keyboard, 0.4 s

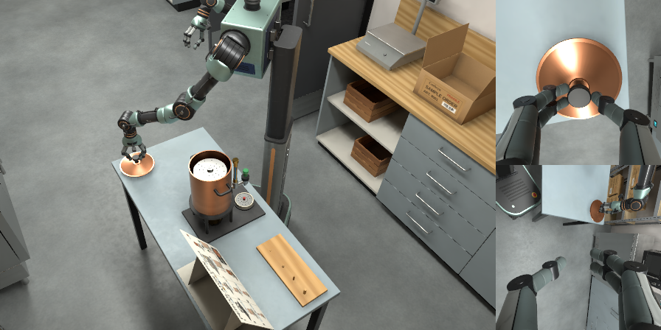R -246 1157 1915, -36 82 -45, -62 -57 -54, 35, tips 0 -27 145, 12 25 147, -12 25 147. L -505 1518 1468, 0 100 0, -96 0 -27, 32, tips 0 28 146, 12 -21 147, -12 -21 147. Base. Camera 2363, 2 73 69, 100 -3 0

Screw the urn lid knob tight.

L> d1 q39 z11 thumb 0 2 0 index 0 -6 0 middle 0 -7 0
